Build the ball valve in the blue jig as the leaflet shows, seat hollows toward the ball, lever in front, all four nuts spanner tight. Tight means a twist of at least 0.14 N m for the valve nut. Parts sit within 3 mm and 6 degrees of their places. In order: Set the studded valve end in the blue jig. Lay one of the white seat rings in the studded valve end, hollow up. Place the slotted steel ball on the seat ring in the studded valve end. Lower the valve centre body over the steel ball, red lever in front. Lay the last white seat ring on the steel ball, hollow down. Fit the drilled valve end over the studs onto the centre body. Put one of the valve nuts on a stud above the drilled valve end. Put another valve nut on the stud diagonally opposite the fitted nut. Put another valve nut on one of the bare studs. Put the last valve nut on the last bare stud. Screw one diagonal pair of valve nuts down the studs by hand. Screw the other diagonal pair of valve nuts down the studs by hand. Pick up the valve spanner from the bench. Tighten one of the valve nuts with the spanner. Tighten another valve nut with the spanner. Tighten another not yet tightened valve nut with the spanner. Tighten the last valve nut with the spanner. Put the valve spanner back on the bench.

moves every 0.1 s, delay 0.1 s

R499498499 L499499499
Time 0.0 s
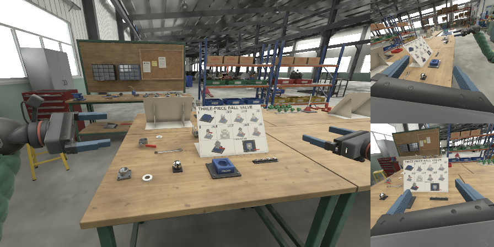C518 R617551382474507596595485527110e663648261 L445539361588507547541538417110e359649300 E498518

R499497499 L499498499
R499494499e500496502 L499495499e502498500
R499491498e499492501 L499491498e502494500
R499487498e499488501 L499487498e502490499
R499484498e500485501 L499484498e501486499
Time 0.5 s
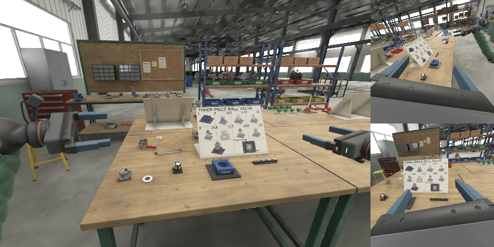C518 R617551381474507596595485527110e663648261 L445539361588507547541538417110e359649300 E498518

R499479499e500481502 L499480499e501483500
R499476499e500478503 L499477499e501480501
R499474499e501476503 L499475499e501478502
R499472499e502474504 L498473499e500476503
R499474499e502475503 L498474499e500477502
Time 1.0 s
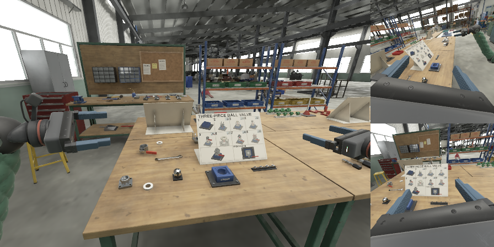C518 R617550382474507596595485527110e664648261 L445538361588507547541538417110e359649301 E498518

R499477498e500478502 L499477499e501480501
R499478498e499480501 L499479498e502481500
R499476499e500477502 L499476498e502479501
R499476499e500477502 L499476498e501479501
R499478498e500479502 L499478499e501481500
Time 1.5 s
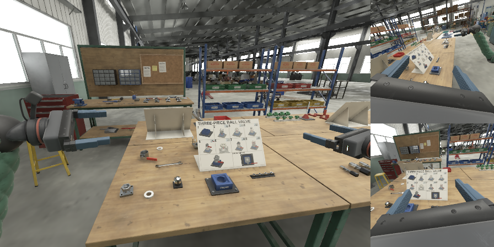C518 R617550382474507596595485527110e664648261 L445537361588507547541538417110e359649301 E498518

R499479498e499481501 L499481499e502483499
R499478499e500479502 L498479499e502481500
R499477499e500478502 L498478498e502481500
R498476499e500478502 L499477498e501479501
R498477498e500479502 L499478499e502480500
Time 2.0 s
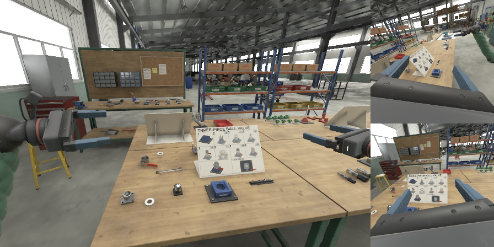C518 R617550381474507596595485527110e664647261 L445537361588507547541538417110e359649301 E498518

R499476498e500478502 L499477499e501479501
R499477498e500478502 L499478499e502480500
R499479499e499479501 L499479498e502481499
R499478499e499479501 L498478498e502481500
R499476499e500477502 L498476498e502479501
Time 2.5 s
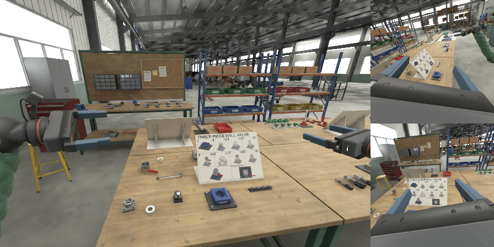C518 R617550381474507596595485527110e664648261 L445538361588507547541538417110e359649301 E498518

R499475498e500477503 L499476499e501479501
R499476498e500477503 L499476499e501479501
R499477498e500478502 L499477499e502480501
R499477499e500478502 L498478498e502481500
R499476499e500477503 L498477498e502480500
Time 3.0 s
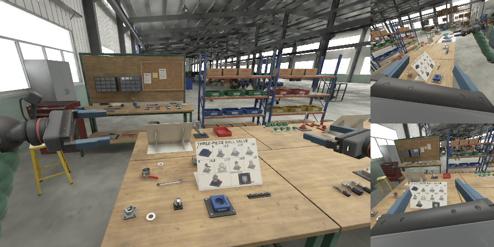C518 R617550381474507596595485527110e664648261 L445537361588507547541538417110e359649301 E498518

R498476498e500477502 L499477498e501479501
R498478498e500479501 L499478499e502481500
R499478498e500479502 L499479499e502481500
R499476499e500478503 L498477498e502480501
R499477499e500478503 L498477498e502480500
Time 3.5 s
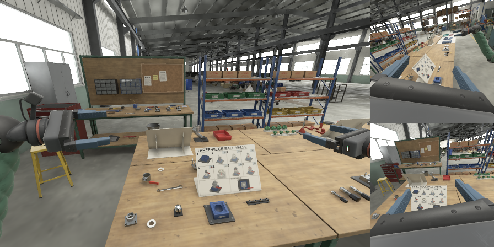C518 R617550381474507596595485527110e664648261 L445537361588507547541538417110e359649301 E498518

R499478498e500479502 L499478498e502481500
R499479498e499480501 L499480499e502482499
R499482498e498482499 L499483499e503485496
R499486499e498486500 L498487498e503488497
R498491498e499491502 L498491498e503494499
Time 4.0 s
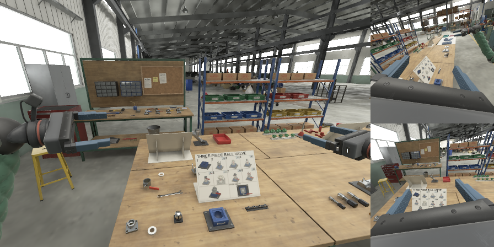C518 R617551381474507596595485527110e664648260 L445539361588507547541538417110e359649300 E498518

R498494499 Le502497501
R499496499 L499497499
hold
hold
hold
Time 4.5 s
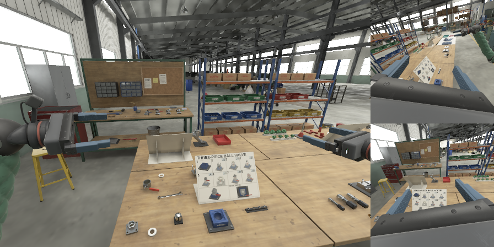C518 R617552381474507596595485527110e663648260 L445539361588507547541538417110e359649299 E498518

E501510
E503535
E506564
E508583
E508581
E506559
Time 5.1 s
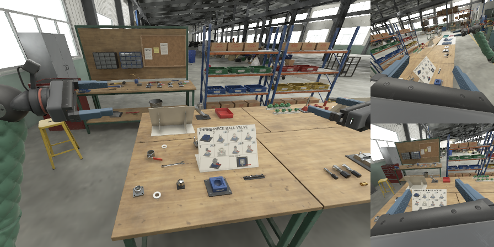C531 R619547380476507597596485525110e664644258 L447535362589507545539538416110e360645302 E499530

hold
hold
hold
hold
hold
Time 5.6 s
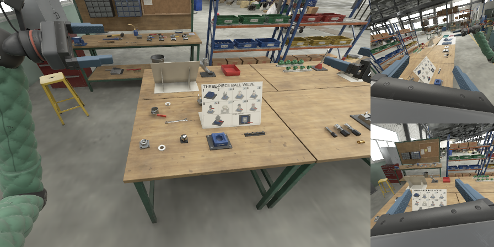C542 R622544379477507597596485523110e664640256 L450532365590507543538538416110e361641306 E500542

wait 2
B502498500
B507493500
B513486500
B518480500
B523475500
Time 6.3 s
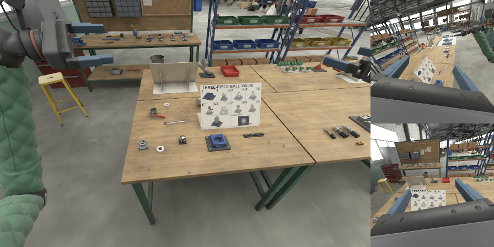C542 R622543380478507597596484523110e665640257 L450532366590507543538538416110e362642307 E500542

B528470500
B532466500
B535462501
B539459501
B540458500
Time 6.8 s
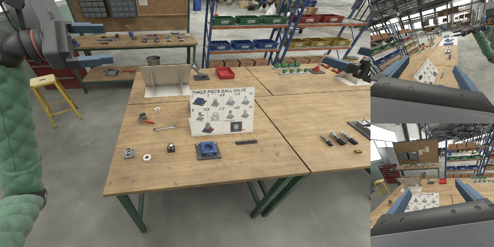C542 R622544379477507597596485523110e663640254 L450532365590507544538538416110e360641305 E500542

B541456500
B540457500
B539458500
B537460500
B535462500
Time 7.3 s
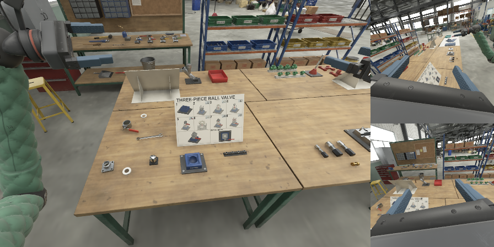C543 R622544379477507597596485523110e662640253 L449531364590508543538538416110e359641304 E500542

B532466500
B527472500
B522476500
B517481500
B511488500
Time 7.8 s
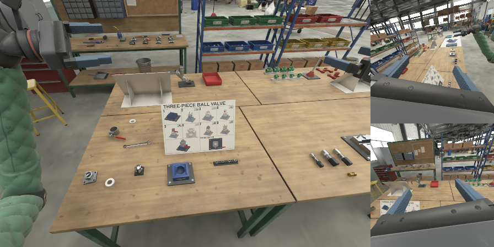C543 R621544378477507597596485523110e663640254 L449532364590507543538538416110e359641304 E500542

B506495500
hold
hold
hold
hold
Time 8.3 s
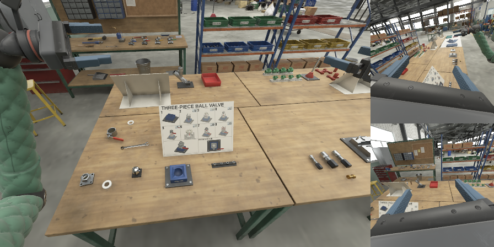C542 R622543379477507597596484523110e665640256 L449531364590507544538538416110e361642306 E500542

hold
hold
hold
hold
hold
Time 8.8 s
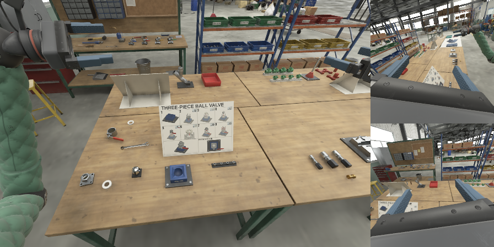C542 R622544379477507597596485523110e664640256 L450531365590507543538538416110e361641306 E500542

R495503502502499497500 L499501499497505497476
R493510506504498493500 L500505501493510494500
R489519511507497489500 L501509505487517492500
R485525515509495485500 L500512506482523491500
R482530518511494482500 L499517508476528490500e527513510
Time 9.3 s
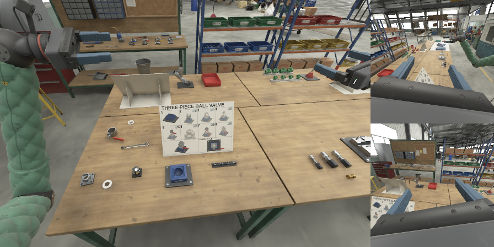C542 R619550383475503597592471525110e662643254 L450535366597504525523522405086e366645307 E500542

R480533519512494481500 L497520511471530490500e528512510
R480534519512494482500 L495521514468526491500e522511505
R479535518512494482500 L493521516465522491500
R479537516511493482500e517481489 L491521518463518489500
R480536515510493484500e525469492 L490518519464513488500
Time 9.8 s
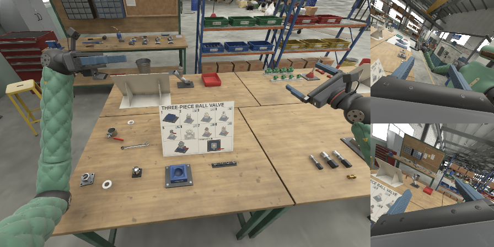C542 R608570394463493593573436524110e662645245 L448546374597484480475464410086e377652308 E500542

R480536513508493486500e529461497 L491517520465510487500
R480539512507493488500e534452502 L491517522465509486500
R482537509505493492500e536443507 L491515521468508485500
R484535506502493496500e536434512 L491514521470507486500
R486535501498494502500e534427517 L491514521470507486500
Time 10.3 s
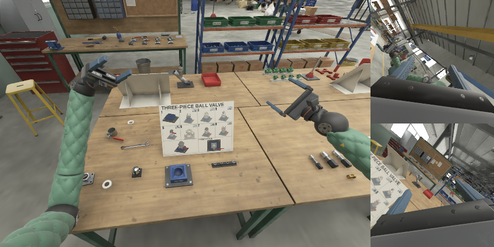C542 R598590401449490586555419523110e677624242 L444556386584448485447429453086e385663298 E500542

R489535496495495507500e527433518 L491515521470507485500
R491534490492497514500e515457513 L492515522469508485500
R493532487489499520500e503490504 L493515522470508485500
R495529485487502525500e493521493 L494516522471508486500
R497527484486504528500e487537486 L495517523471509486500
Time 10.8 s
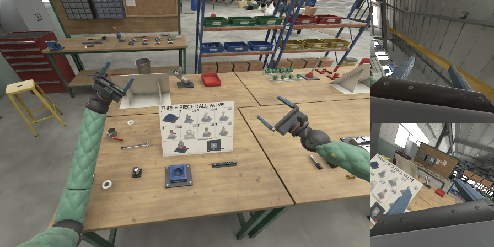C542 R594610398448488584571439535110e688599245 L440565399566425510425434504086e391671287 E500542

R498525484485507530500e486537485 L496517524471509486500
R498523486486510530500e489527490 L497519525471509486500
R498521488488511527500e492519496 L498519524471509487500
R497521488488512526500e492518499 L499521525470510488500
R496522488487514524500e492518502 L500522524469510489500
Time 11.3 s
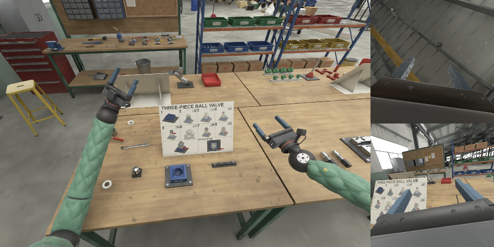C542 R594624392469488594595494531110e683611238 L439575413551425542417469546086e389674280 E500542

R493524488485515523500e491519505 L501523525468509489500
R488525487482515518500e492516512 L503525524467508489500
R482525486479513513500 L505525523467508489500
R474525484475507504500 L505527522466508489500
R467523482472501495500 L505528522464508489500
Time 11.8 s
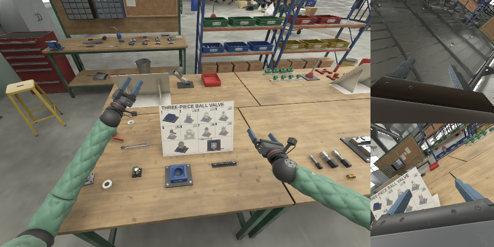C542 R588638385495514599595532500110e680618242 L442589427547450573426522563086e371665279 E500542

R466519482471494488500e495501534 L506529521465507489500
R465517481471489484500e488515530 L506530520464506488500
R464519481472486483500e484518535 L507531518463505488500
R465522483474486483500e482516543 L507531516464504489500
R469528488480490489500e479521537 L507532515464503488500
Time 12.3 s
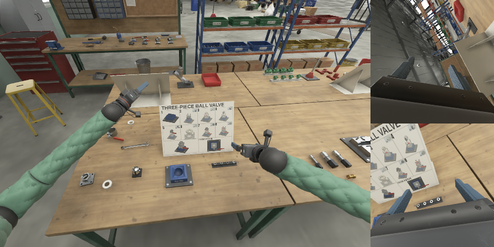C542 R570649376493562578600507504110e677621258 L446606438549493587443573538086e349641289 E500542

R475533493487496495500e477527524 L507534514464503487500
R484528496493500498500e481524513 L507533511465502486500
R489519496495501500500e485518509 L507531509464501485500e499468531
R494509497 L508533508464500484500e507480529
R498503498499500500500 L508533508465499484500
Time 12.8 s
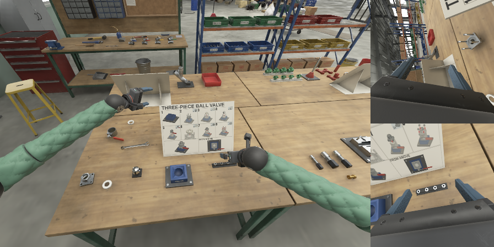C543 R560663372494576564600500509110e668631268 L450625445556534576468593482086e341619303 E500542

L508535507464498483500
L508536507463497481500
L507535507464496480500
L507535507463495481500
R500498499 L506535507463492482500e531512523
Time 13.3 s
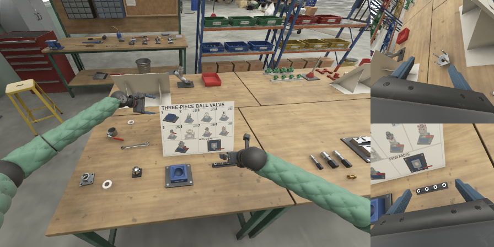C543 R559664372494577564600500509110e668632268 L453646450569555547500565424086e349619314 E500542

L506534508463489483500e532510523
L505535511464486485500e534510523
L506534514467484488500e535509524
L510533516479489495500e535508523
L514533516492496500500e536509522
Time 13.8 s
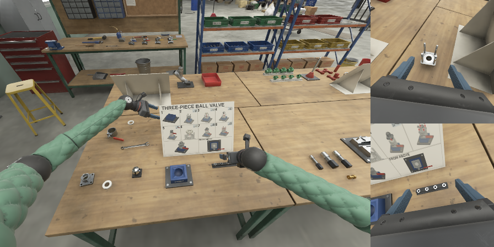C543 R559664372494577564600500509110e668632268 L457665456577558527531503405086e364624323 E500542

L513526512499500502500
L509517508500500502500
L504508504
L501502500
hold
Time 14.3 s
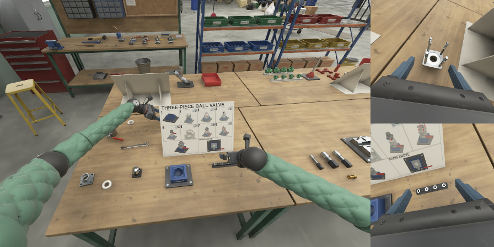C543 R559664372494577564600500509110e667632267 L462676462576560525532500405086e374627329 E500542

hold
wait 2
L499497499
R499497499
R499497498 L499497498
hold
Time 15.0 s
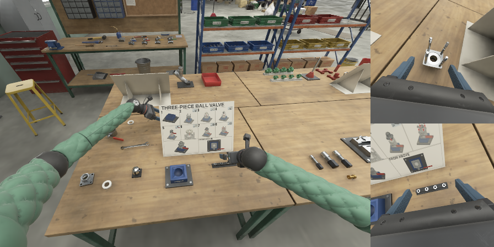C543 R559664372494577564600500509110e667632268 L462676462575561526532500405086e374627329 E500542

hold
hold
L501501499500501500500
L504504498
L511508499500502500500
L516511501
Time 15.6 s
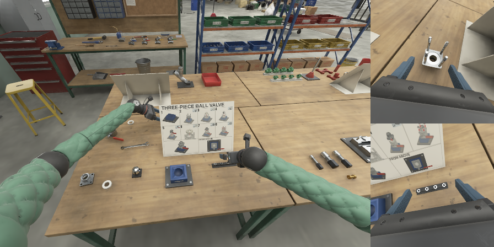C543 R559663372494577564600500509110e668632268 L463677461576561525531500405086e375628330 E500542

L520511504
L517510504
L513505503
L507503501
hold
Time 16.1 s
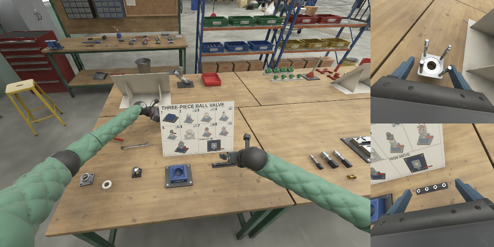C543 R559663372494577564600500509110e667632268 L471683463576561524530500405086e383630333 E500542

hold
L499498499500500500460
L499498499500500500460
L500498499501500500460
L499498499501500500460
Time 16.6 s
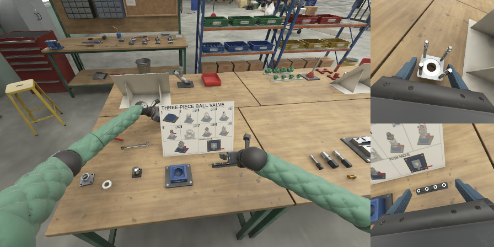C543 R559663372494577564600500509110e667632268 L472683464576561524530500405065e384630333 E500542

L499499499500500500490
L499499499500500500490
L500499499500500500490
hold
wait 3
L499493498
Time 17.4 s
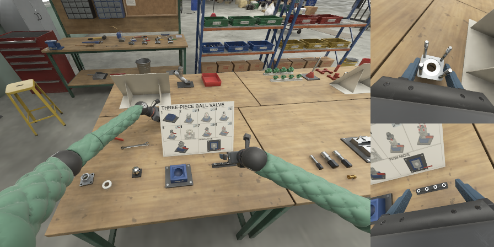C543 R559663372494577564600500509110e667632268 L472683464576561524530500405060e384630333 E500542

L499486498
L499471497e496489506
L499459494e490485505
L497449491e487483504
L498445489500501499500e488483504
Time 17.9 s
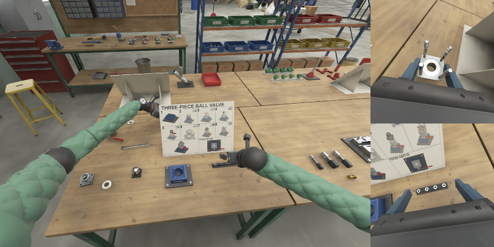C543 R559663372494577564600500509110e667632267 L472671462575561524530500405060e379626333 E500542

L498444489e488482505
L499445489e489482505
L499444489501501500500e490481505
L499445488e491482505
L500446485500501499500e491483504
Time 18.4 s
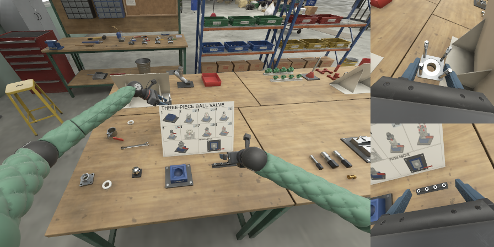C543 R559664372494577564600500509110e668632267 L472643456576561523529501404060e368616333 E500542

L499448481e490483502
L499448477500502499500e489483500
L498452474e488485499
L499456469500502500500e487487496
L499463464500502500500e485490492
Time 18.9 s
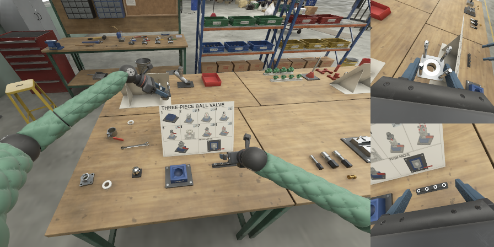C543 R559663372494577564600500509110e668632267 L472617445576561522527500404060e359606331 E500542

L499472458500502499500e483494488
L499482453500503499500e482498484
L499494451e482502481
L499505451500502499500e482505478
L499516452500503499500
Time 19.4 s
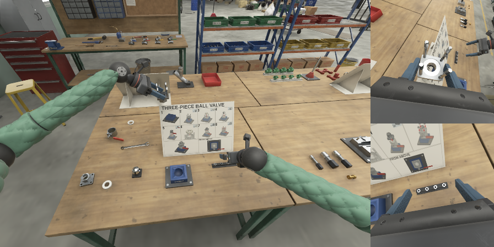C543 R559664372494577564600500509110e668632268 L472608422577561519524500403060e347602322 E500542

L500523456500503500500
L500531458500503500500
L500534460
L500536460500502499500
L499535461500502500500
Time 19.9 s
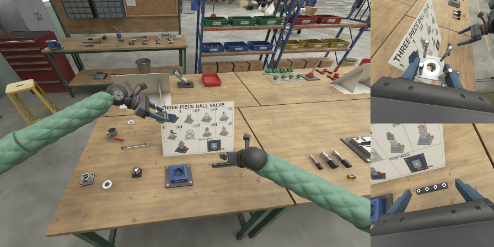C543 R559664372494577564600500509110e668632268 L473624399578561516519501402060e337607308 E500542

L499536461500502500500e491509479
L500536460499502500500e491509479
L500535461499502500500e493510479
L500535462500502500500e494509479
L500536460500502499500e494509478
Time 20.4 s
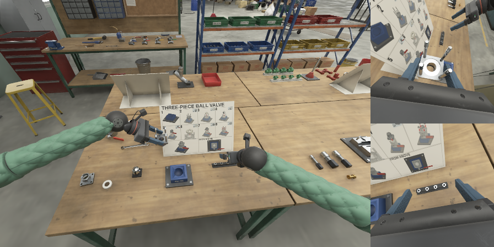C542 R559663372494577564600500509110e668632268 L473645379578561512516500401060e331612294 E500542

L499535461500502499500
L500534462500502500500
L500530466500502500500
L500523473500502500500
L500514482
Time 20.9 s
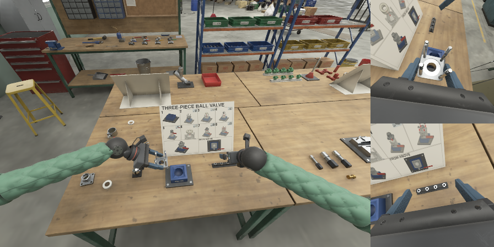C542 R559664373494577564600500509110e668632269 L473664360579560510512500401060e327615282 E500542

L500505491
L500500497
hold
hold
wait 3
L501498498
